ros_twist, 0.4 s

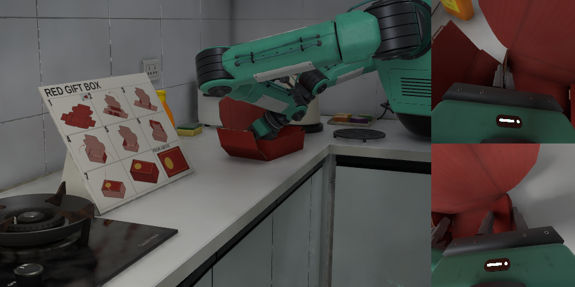R 608 -98 54, 58 15 -80, 8 -99 -13, 43. L 601 92 34, 73 20 -65, 26 -97 -1, 2. Base. Camera -484 1497 400, 63 -75 -20, -77 -64 0

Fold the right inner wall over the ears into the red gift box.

right_twist: {linear: {x: -0.002, y: -0.030, z: -0.030}, angular: {x: -0.23, y: -0.32, z: -0.03}}
right_gripper: {position: 0.045}
left_twist: {linear: {x: 0.000, y: 0.001, z: 0.000}, angular: {x: 0.00, y: 0.00, z: 0.00}}
left_gripper: {position: 0.000}
cmd_vel: {linear: {x: 0.000, y: 0.000}, angular: {z: 0.000}}
